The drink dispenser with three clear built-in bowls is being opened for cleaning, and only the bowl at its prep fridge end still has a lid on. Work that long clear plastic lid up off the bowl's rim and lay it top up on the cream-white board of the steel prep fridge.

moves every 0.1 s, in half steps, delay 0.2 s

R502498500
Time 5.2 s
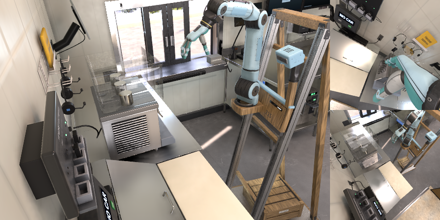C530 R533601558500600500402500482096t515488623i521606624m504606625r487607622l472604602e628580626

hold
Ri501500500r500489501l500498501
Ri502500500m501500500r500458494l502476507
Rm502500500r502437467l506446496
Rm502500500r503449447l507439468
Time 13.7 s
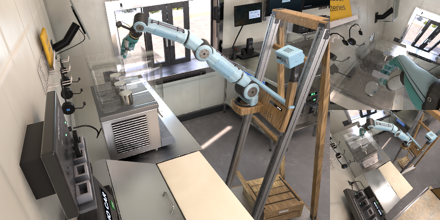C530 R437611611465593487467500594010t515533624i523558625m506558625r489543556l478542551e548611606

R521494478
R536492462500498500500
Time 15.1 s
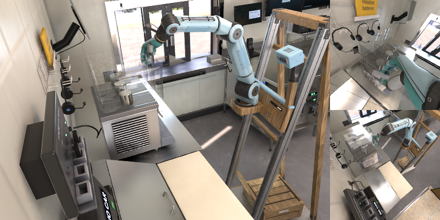C530 R473610568470593478440500580010t515533624i523559625m506558625r489543556l478542551e590587601

R590510399500468500500
R590514399500466500500
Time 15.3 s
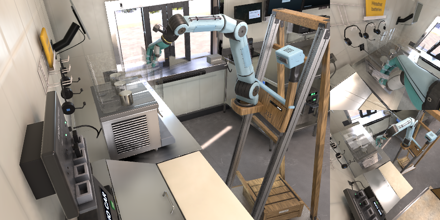C530 R481610559472593475433500574010t515533624i523559625m506558625r489543556l478542551e595585602

R588520399500466498500
R588528399500464498500
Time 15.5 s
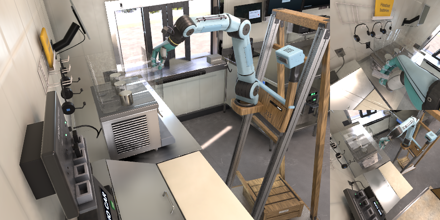C530 R489612550474593473426499567010t515533624i523559625m506558625r489543556l478542551e599584603

R586536401500464500500
R583546405498464500500
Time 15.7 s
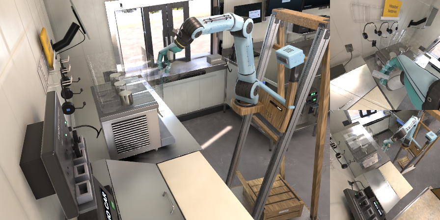C530 R496614541478593470419500559010t515533624i523559625m506558625r489543556l478542551e602583604

R581556408498464500500
R576568414498464500500i498489496m499487493
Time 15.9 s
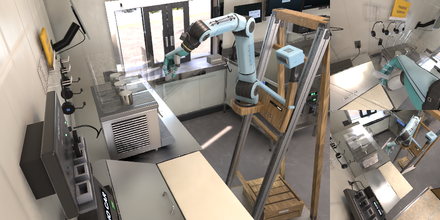C530 R503618532481593468413499550010t515533624i523558625m506558625r489543556l478542551e605583605

R571580419500464500500
R562592428500464500500
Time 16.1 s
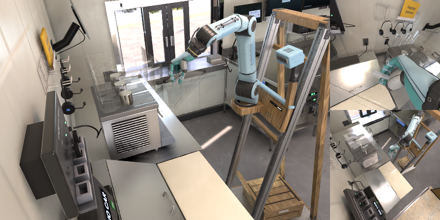C530 R510624524485593466408500540010t515533624i523559625m506558625r489543556l478542551e607582605

R557600436500466500500
R549608443500466500500
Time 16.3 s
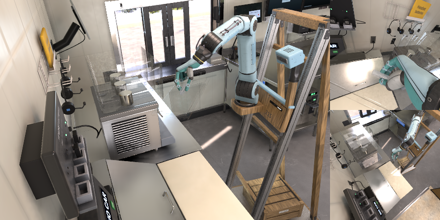C530 R516631517488593464405500530010t515533624i523559625m505558625r489543556l478542551e608582605

R546614449500466498500
R539620456500466498500
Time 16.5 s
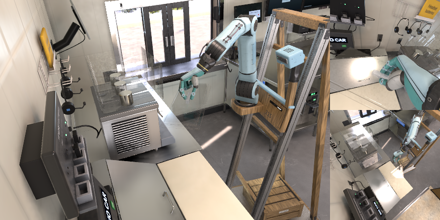C530 R520641512492593464402499521010t515533624i523559625m505558625r489543556l478542551e608582605

R532624463500468500500
R527626471500468500500
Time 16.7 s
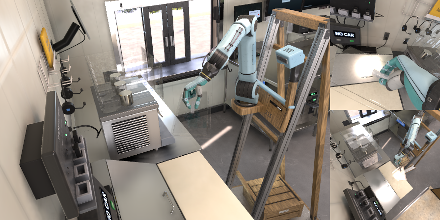C530 R524651507496593463401500510010t515533624i523559625m505558625r489543556l478542551e607583603

R523628474498470500500
R521632478498470500500
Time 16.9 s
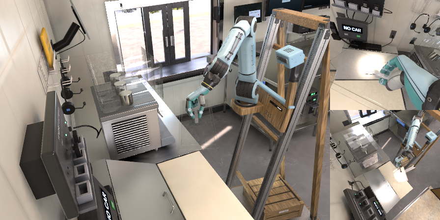C530 R526660505499593463400500503010t515533624i523559625m505558625r489543556l478542551e606583602

R518632480500472500500
R516632482500474500500t501525491
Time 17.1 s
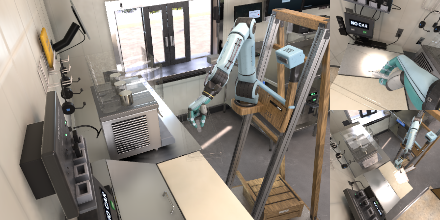C530 R528674502503593463400500492010t515533624i523559625m505558625r489543556l478542551e603585597

R514628485500476500500
R511606491500482500500e505530418
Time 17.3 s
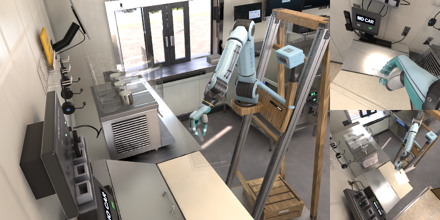C530 R529686500506593463401500484011t515533624i523559625m505558625r489543556l478542551e600587592

R509580495500486500500
R506556499500492500500
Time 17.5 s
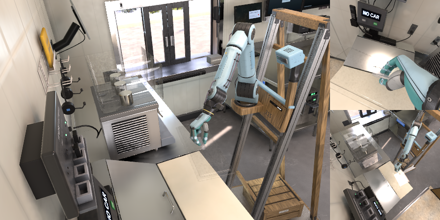C530 R530696499508593464403500477011t514533624i523559625m505558625r489543556l478542551e600590584

R506548499500492500500
R506544497500494500500
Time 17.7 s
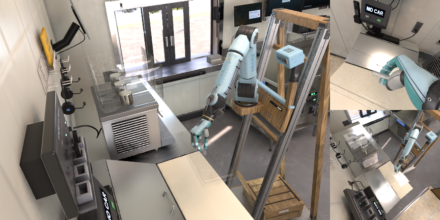C530 R531702499510593464403500474011t514533625i523559625m505558625r489543556l478542551e604592577

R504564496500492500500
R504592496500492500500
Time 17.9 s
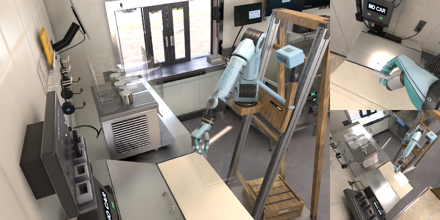C530 R531706499511593464404501472011t514533625i523559625m505558625r489543556l478542551e609595569

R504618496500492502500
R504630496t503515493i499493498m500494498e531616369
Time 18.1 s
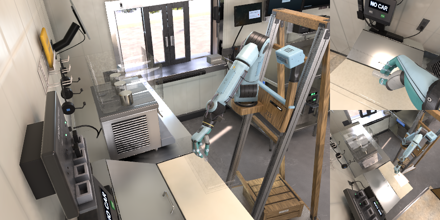C530 R532713498512593465405501470000t515544622i522553623m505552622r489543556l478542551e611601561

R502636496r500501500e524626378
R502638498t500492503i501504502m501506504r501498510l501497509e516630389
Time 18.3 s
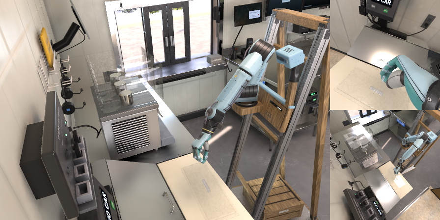C530 R532725498512593465405500468000t515546621i522553623m505551621r489543556l478542551e614610550

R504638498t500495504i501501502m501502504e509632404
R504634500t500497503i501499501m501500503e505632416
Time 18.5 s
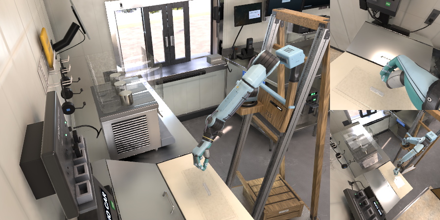C530 R532737497512593465405500467000t515545621i523553624m505552623r490542558l478541553e616621540

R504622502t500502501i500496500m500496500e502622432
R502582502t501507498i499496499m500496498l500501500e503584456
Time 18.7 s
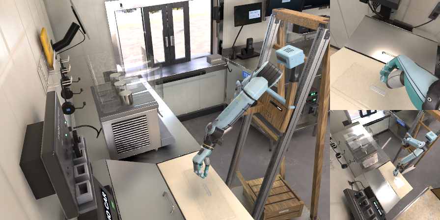C530 R533748497512593465405500468000t515541624i524554626m506554626r490541565l479538560e616632532

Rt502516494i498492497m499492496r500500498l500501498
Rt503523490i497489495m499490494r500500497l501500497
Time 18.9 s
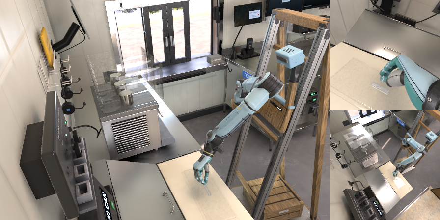C530 R533758497512593465405500468000t515542624i523552625m506552625r490541566l479539560e616641527

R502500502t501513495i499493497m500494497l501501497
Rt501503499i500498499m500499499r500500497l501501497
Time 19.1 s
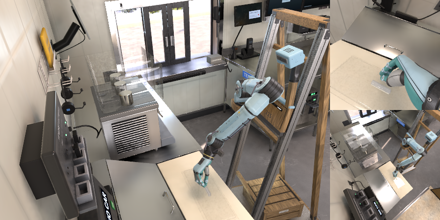C530 R533759497512593465405500468000t515545623i523552625m506550624r490541564l479539558e616643527

R502498502t500500499i501499500m500501500l500500498
R504498504t500497500i500502501m500503501
R509498507t500489501i502510501m500511501r500500502l500500502
